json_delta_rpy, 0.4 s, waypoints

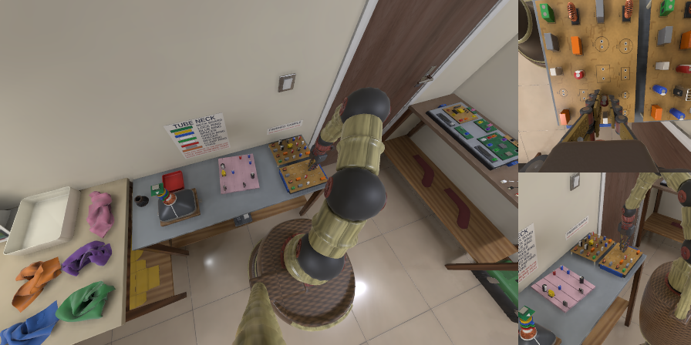R 516 -275 57, 0 1 -100, 100 10 0, 13. Camera 42 173 1002, 47 -11 -88, -22 -97 0

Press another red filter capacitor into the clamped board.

{"arm": {"position": {"x": -2.6, "y": 1.5, "z": -14.3}, "rotation": {"roll": 0.0, "pitch": -0.1, "yaw": 0.0}, "grip": 0.00}}
